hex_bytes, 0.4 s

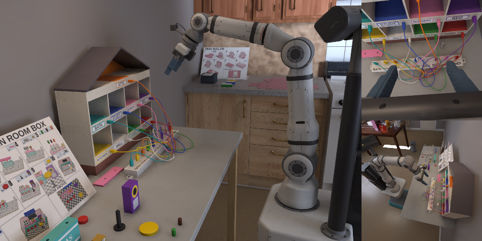R -43 201 1303, -55 82 18, 33 1 95, 80. Base. Camera 562, -1 31 95, 100 3 0

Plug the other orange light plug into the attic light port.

5347F2611800800800459800800800
